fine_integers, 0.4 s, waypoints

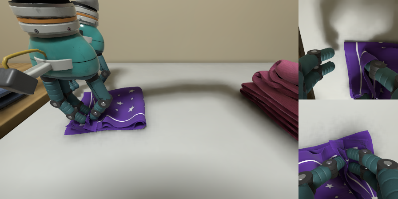R 390 123 24, 14 4 -99, 9 99 5, 1, tips 0 -12 145, 12 5 147, -12 7 146. L 499 174 33, -19 17 -97, 5 -98 -18, 40, tips 0 29 146, 12 -28 147, -12 -28 147. Base. Head 0 31. Camera 191 0 178, 85 0 -52, 0 -100 0
39003,12344,2420,1406,29947,678,115,0,-1234,14474,1151,524,14660,-1152,658,14580,49878,17448,3303,-29489,-930,2700,3994,0,2915,14553,1152,-2814,14669,-1152,-2764,14664,0,0,0,12,5489

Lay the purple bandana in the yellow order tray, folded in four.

38976,12657,2343,1036,29900,1065,4096,0,-2986,14531,1152,2880,14623,-1152,2816,14646,49874,17506,3362,-29489,-929,2703,4001,0,2926,14515,1151,-2841,14676,-1152,-2776,14658,9,-20,0,12,5483
